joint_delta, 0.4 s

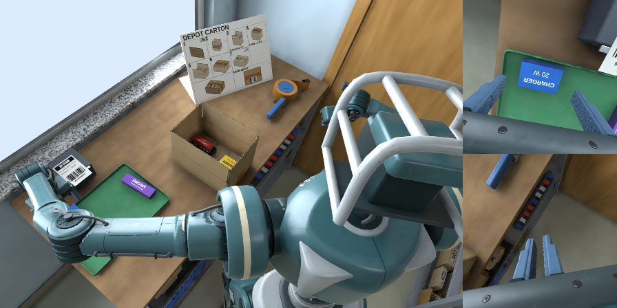R joints 66 50 -67 116 -123 90 61, 487 -208 220, 39 -2 -92, -2 -100 2, 12. L joints 47 84 -73 55 -77 67 13, 314 700 88, 0 -1 -100, 72 -70 1, 99. Torso joints 447. Base. Camera -160 312 1038, 55 -16 -82, -15 -98 9

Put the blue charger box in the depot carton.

R499500499500499498500500 L513466431460538454478500 T501 B500500500
